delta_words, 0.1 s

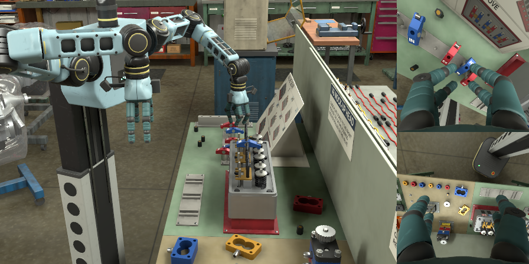R -153 432 1037, 0 100 0, -3 0 100, 112, tips 19 -66 131, 19 66 131, -19 66 131, -19 -66 131. L 142 681 1680, -1 100 -1, 52 0 -85, 21, tips 19 19 130, 19 -18 130, -19 -18 130, -19 18 130. Base. Camera 831, -1 40 92, 100 2 0

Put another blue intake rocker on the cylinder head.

R right 0 tipaway 0t500500500i500500500m500500500r500500500 L left 4 down 37 away 80 cw 14 open 8t500503501i500495501m500495501r500505501 B500500500
